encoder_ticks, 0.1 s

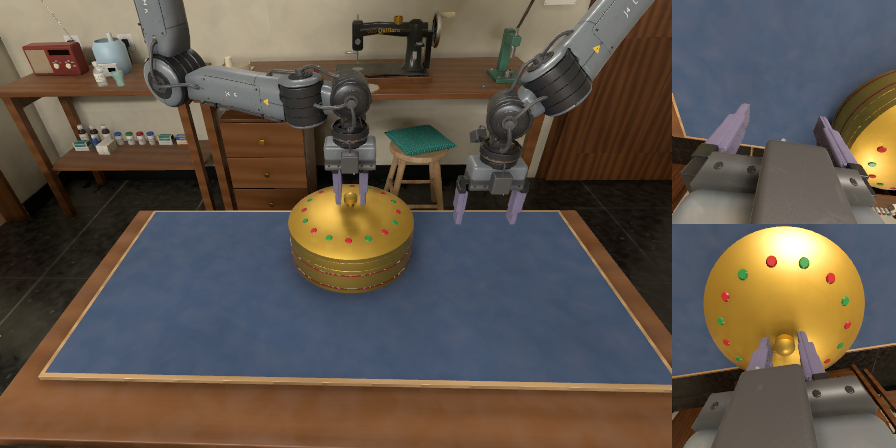R joints -7 10 -66 106 -28 -95 95, 117 62 154, 0 0 -100, 0 -100 0, 38. L joints -11 71 -52 121 -37 -45 106, 147 328 127, 0 0 -100, 0 -100 0, 94. Torso joints 622. Base. Camera 793 72 596, -80 -5 -60, -4 100 -3
1970,2164,1292,3256,1731,972,3126,38,1926,2861,1456,3428,1628,1534,3250,94,622,0,0,2048

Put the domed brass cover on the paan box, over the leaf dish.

1969,2163,1294,3258,1731,970,3124,38,1925,2862,1456,3429,1627,1534,3250,94,622,0,0,2048
